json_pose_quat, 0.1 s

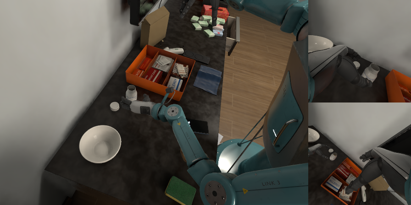R 530 -202 410, 0 0 -100, 100 0 0, 96, tips 15 -12 123, 21 106 124, 4 106 125. L 690 -20 94, 52 -71 -47, -81 -59 0, 85, tips 15 3 124, 21 -97 126, 4 -97 125. Camera 524 443 679, 10 -62 -77, -95 -30 12
{"right": {"position": [0.530, -0.202, 0.410], "rotation": [0.000, 0.707, 0.707, 0.000], "gripper": 0.096, "thumb": [0.015, -0.012, 0.123], "index": [0.021, 0.106, 0.124], "middle": [0.004, 0.106, 0.125]}, "left": {"position": [0.690, -0.020, 0.094], "rotation": [0.233, 0.763, -0.389, 0.461], "gripper": 0.085, "thumb": [0.015, 0.003, 0.124], "index": [0.021, -0.097, 0.126], "middle": [0.004, -0.097, 0.125]}}

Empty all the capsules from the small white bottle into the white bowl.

{"left": {"position": [0.690, -0.019, 0.095], "rotation": [0.232, 0.764, -0.388, 0.461], "index": [0.021, -0.096, 0.125], "middle": [0.004, -0.098, 0.125]}}
